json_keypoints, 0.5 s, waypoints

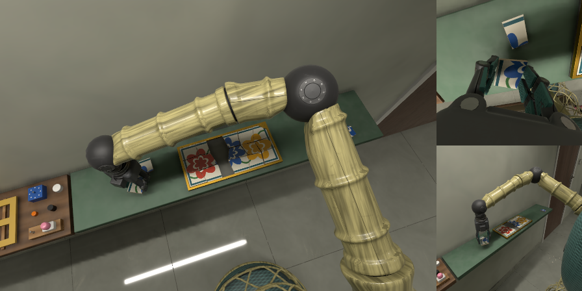R 656 218 62, 0 1 -100, -58 -81 -1, 52. Base. Camera 320 42 856, 39 -13 -91, -39 -92 -4
{"arm": {"points": [655.7, 217.5, 182.3, 676.7, 247.5, 62.6, 634.9, 189.2, 62.1]}, "base": [0.0, 0.0, 0.000]}

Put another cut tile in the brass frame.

{"arm": {"points": [673.6, 57.8, 183.1, 704.2, 70.1, 63.0, 641.5, 46.5, 63.3]}, "base": [0.0, 0.1, 0.000]}
